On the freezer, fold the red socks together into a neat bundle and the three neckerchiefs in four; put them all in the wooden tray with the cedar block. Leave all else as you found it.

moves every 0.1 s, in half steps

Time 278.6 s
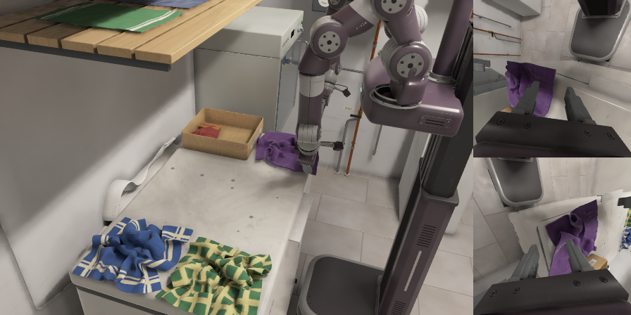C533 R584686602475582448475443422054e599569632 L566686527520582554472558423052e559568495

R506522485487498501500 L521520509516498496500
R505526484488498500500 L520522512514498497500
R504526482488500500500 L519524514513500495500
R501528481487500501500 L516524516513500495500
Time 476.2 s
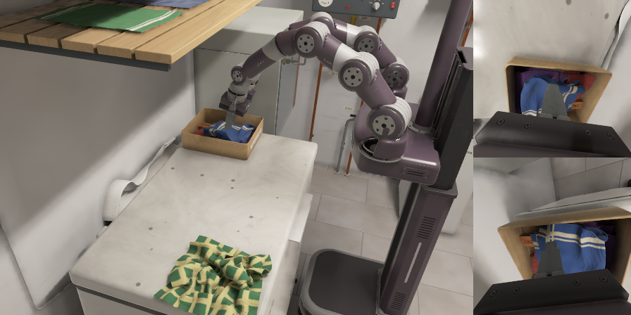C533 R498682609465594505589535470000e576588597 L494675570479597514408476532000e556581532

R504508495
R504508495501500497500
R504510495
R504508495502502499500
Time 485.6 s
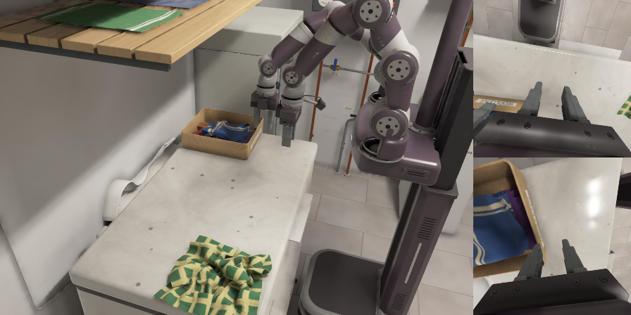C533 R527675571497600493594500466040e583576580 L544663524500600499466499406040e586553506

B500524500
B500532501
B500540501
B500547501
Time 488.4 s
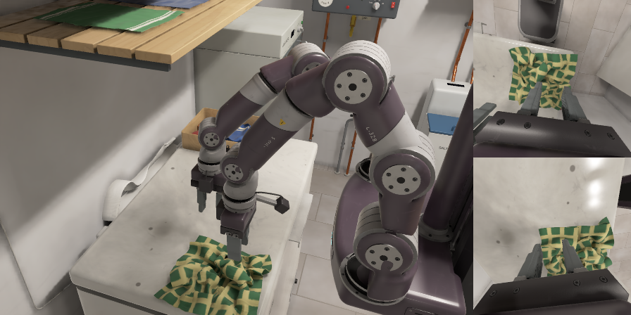C533 R485675451498600493595500468040e541576461 L503663404500600499468500405040e545553388

R496532497498504501500
R495542498498506501500
R493546499498506501500
R495548498496506502500
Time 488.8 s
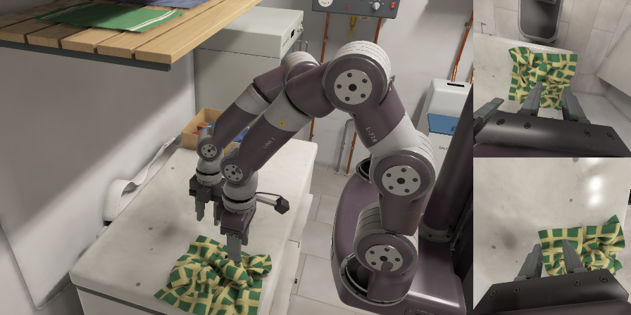C533 R483684451497600492593500464040e537581461 L503663404500600499468500405040e545553388

R496548497497506504500
R496548497499506503500
R499546498498504501500
R499542498
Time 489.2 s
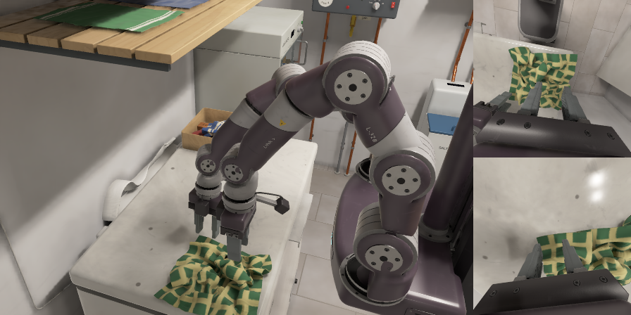C533 R482695450496600491592500460040e533589460 L503663404500600499468500405040e545553388

R500536500
R502520499
hold
hold
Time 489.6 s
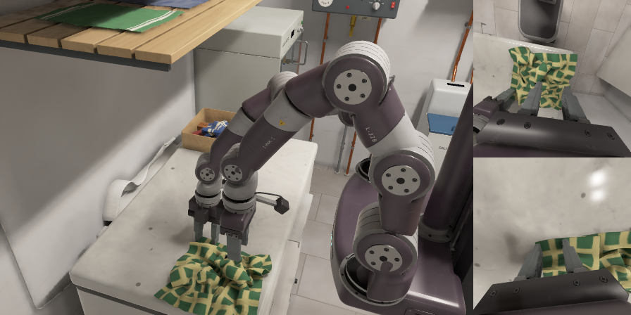C533 R482700450496599490592500460040e532592460 L503663404500600499468500405040e545553388

hold
hold
hold
R501498502
hold
R501498502
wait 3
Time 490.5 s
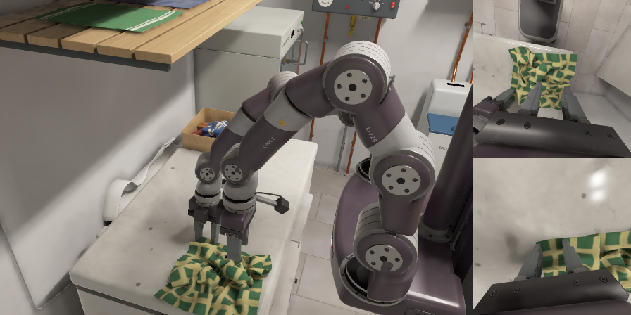C533 R482700450496599490592500460040e532592460 L503663404500600499468500405040e545553388

R503502501
R503504501
R502504499
R502504499
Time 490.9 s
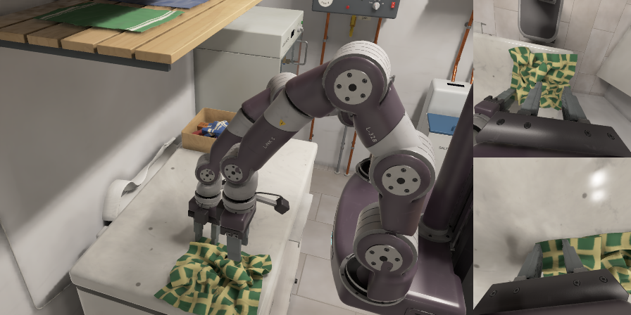C533 R481701450496599490592500460040e531593460 L503663404500600499468500405040e545553388

R502504499
R503504501
R503504501
R502506499
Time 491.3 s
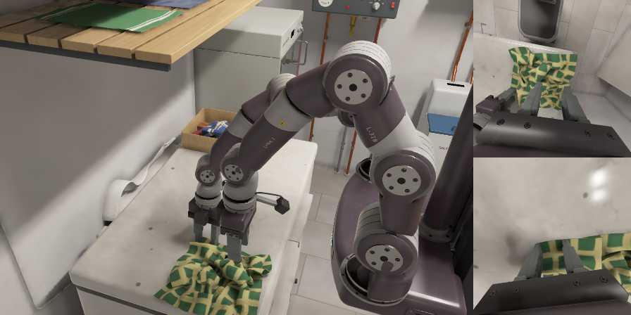C533 R481702450496599491592500460040e531594460 L503663404500600500468500405040e545553388

hold
R503504501
hold
hold
hold
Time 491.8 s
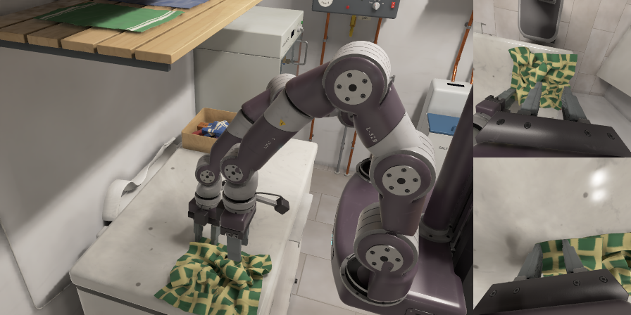C533 R481702450496599491592500460040e531594460 L503663404500600499468500405040e545553388

R503504501500500500495
hold
hold
hold
R503506501500500500495
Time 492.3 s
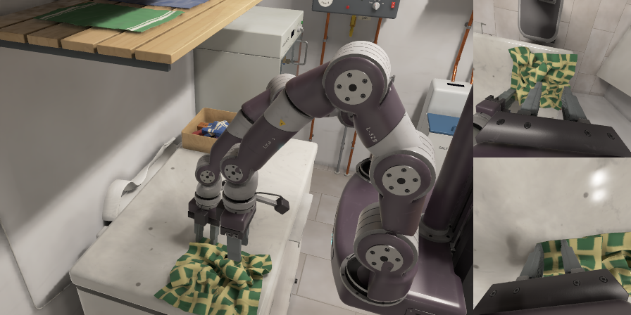C533 R481702450496600491592500460035e531594460 L503663404500600499468500405040e545553388

hold
R504504500
hold
R504504500497500499495
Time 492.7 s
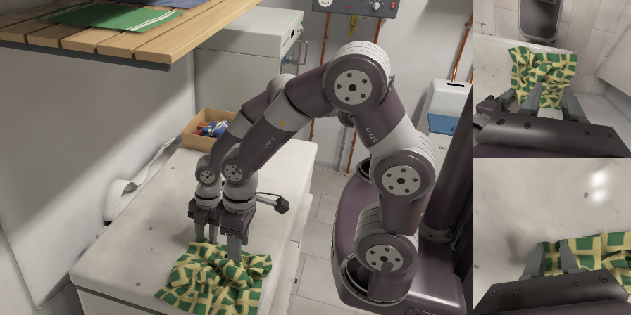C533 R481702450496600491592501460025e531594460 L503663404500600499468500405040e545553388

hold
R504504500500500500495
hold
R504506500500500500495
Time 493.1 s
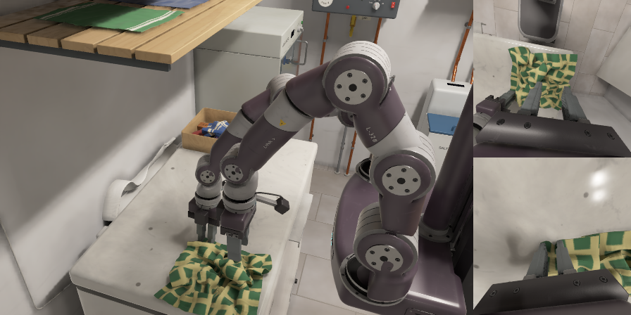C533 R481702450495599491592501460016e531594460 L503663404500600499468500405040e545553388

hold
R503504501499500498495
hold
R503506501500500500495
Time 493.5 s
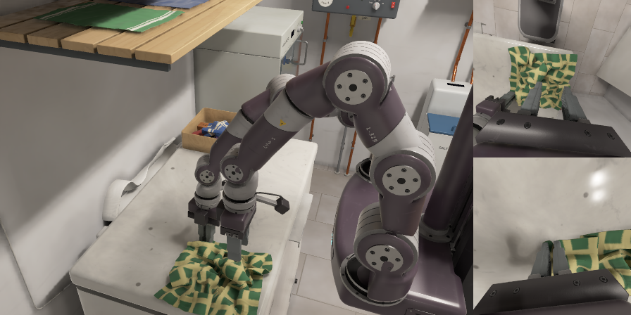C533 R481702450496599491592500460003e531594460 L503663404500600499468500405040e545553388

R504506500500500500495
R504504500
R503504501498500501495
hold
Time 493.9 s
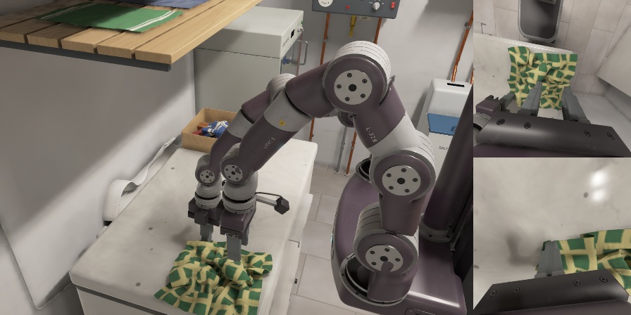C533 R481702450495599491592500460000e531594460 L503663404500600499468500405040e545553388

R504504500500500500500
hold
hold
hold
R501492502
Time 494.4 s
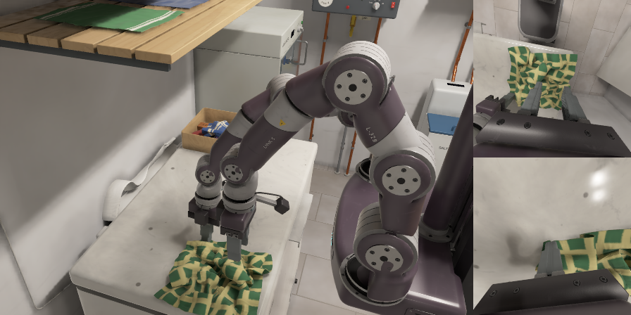C533 R481702450495599491592501460000e531594460 L503663404500600499468500405040e545553388

R500486504
R497480506497498499500
R498476508
R495474512500500500500
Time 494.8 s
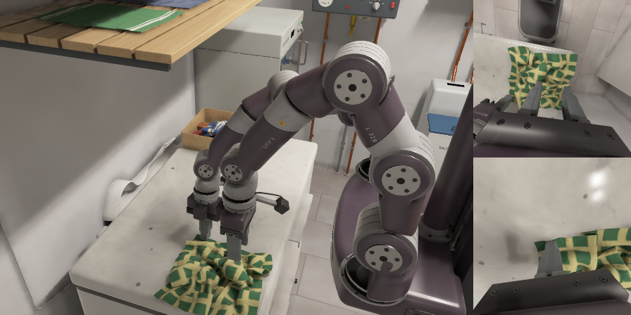C533 R481698451496599490592499461000e532591461 L503663404500600499468500405040e545553388

R495476512
R495478512
R495482512
R498488508
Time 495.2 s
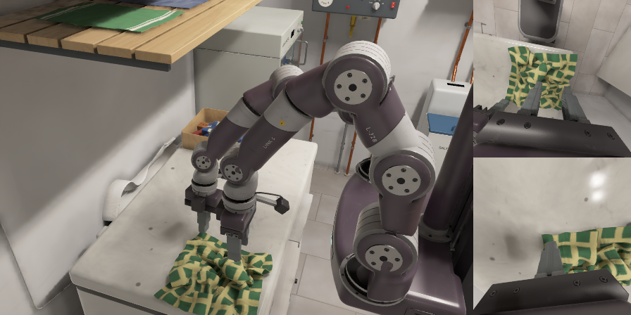C533 R479694454496599490592500460000e532589463 L503663404500600499468500405040e545553388

hold
hold
hold
R505502497500502500540
R506504494500504500540
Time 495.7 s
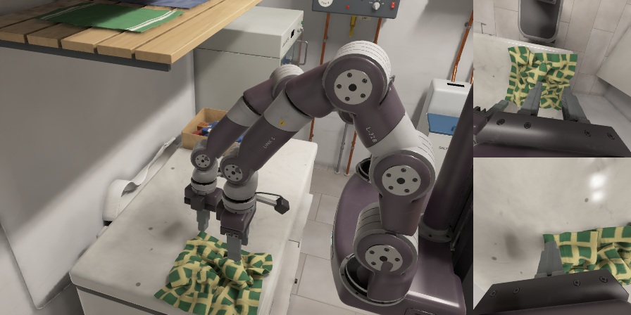C533 R479693454496599490592499460005e533589463 L503663404500600499468500405040e545553388

R506504494502506499536
R508506493503508501500
R508510493503506501500
R507512496502504499500
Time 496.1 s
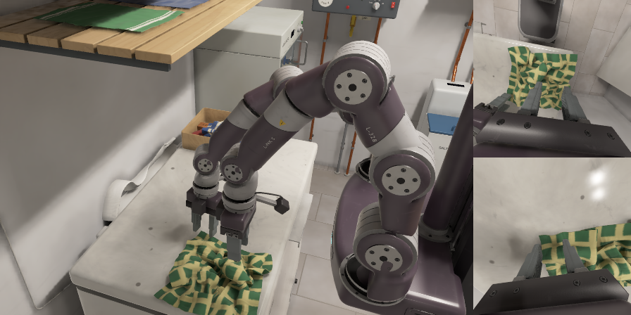C533 R480695452496600492590500456041e533590461 L503663404500600499468500405040e545553388

R505514497
R505516497
R505516497
R505514497
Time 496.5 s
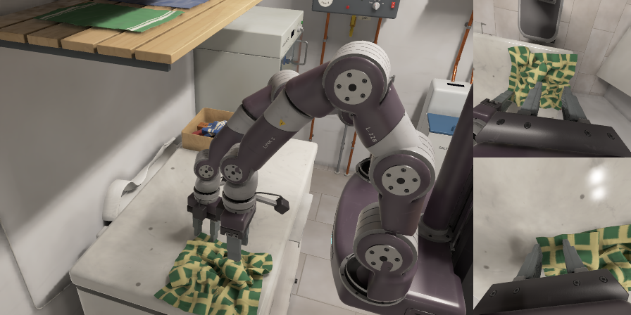C533 R481699452496600492589500455041e532592461 L503663404500600499468500405040e545553388

R504508498
hold
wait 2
R503500501
R503502501
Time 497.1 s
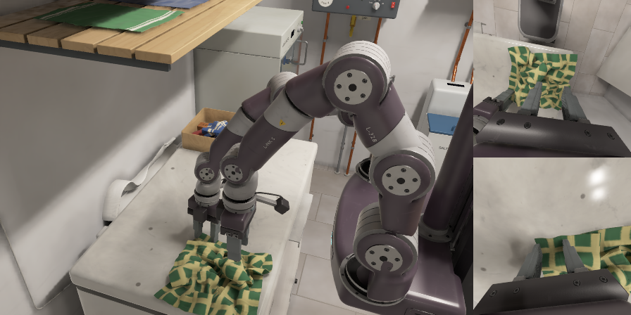C533 R481701451496600492589500455041e531593461 L503663404500600499468500405040e545553388

R503504501
R502504499
R502506499
R500504500
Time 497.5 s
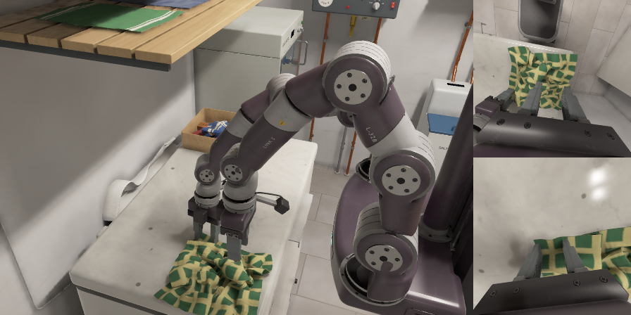C533 R481702451496600492589500455041e531594460 L503663404500600499468500405040e545553388

R503504501
R503506501
R503504501
hold
hold
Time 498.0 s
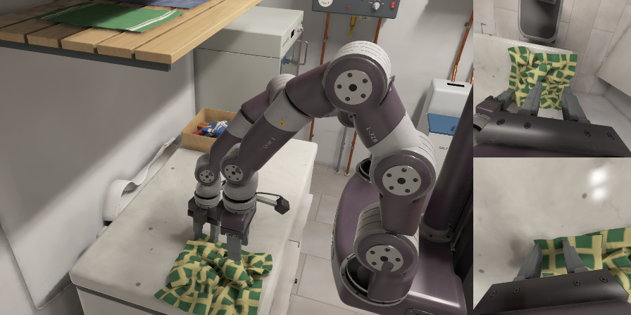C533 R481702451496600492589500455041e531594460 L503663404500600499468500405040e545553388

hold
hold
hold
R503504501500500500497
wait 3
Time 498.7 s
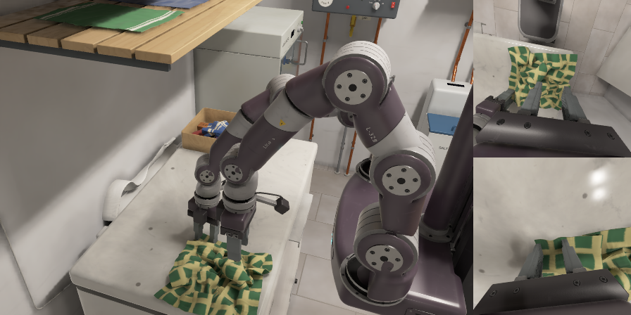C533 R481702451496600493589500455038e531594460 L503663404500600499468500405040e545553388

R503506501497500499496
hold
R504504500500500500500
hold
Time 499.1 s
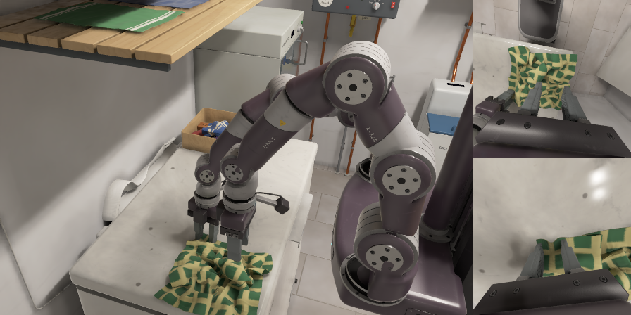C533 R481702451496600492589501455035e531594460 L503663404500600499468500405040e545553388

R504504500500500500497
hold
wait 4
R503506501
hold
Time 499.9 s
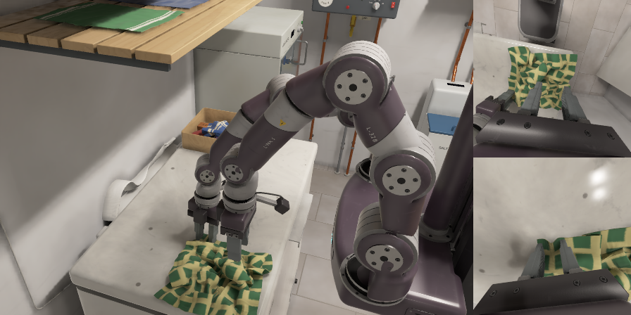C533 R481702451496600493589501455032e531594460 L503663404500600500468500405040e545553388

R504504500
hold
hold
L503498501
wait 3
R503506501
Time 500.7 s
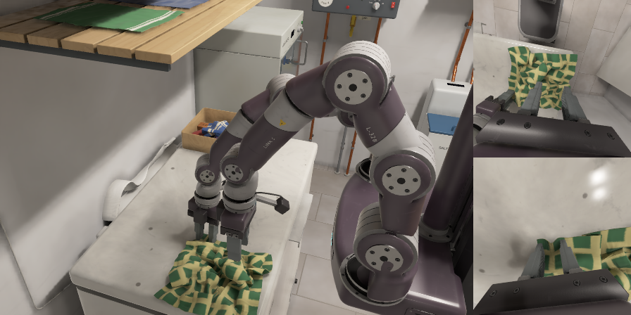C533 R481702451495600493589501455032e531594460 L503663404500600499468500405040e545553388

hold
R504504500
hold
hold
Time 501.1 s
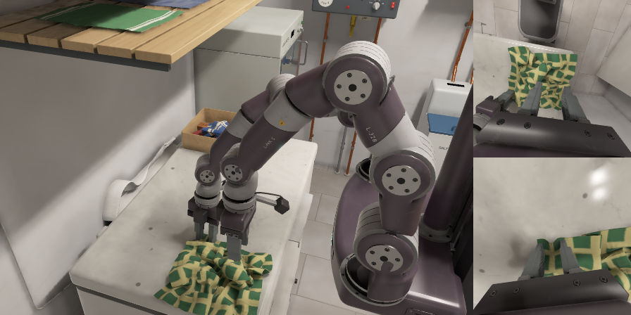C533 R481702451495600493589501455032e531594460 L503663404500600499468500405040e545553388

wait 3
R503506501
hold
R504504500
hold
hold
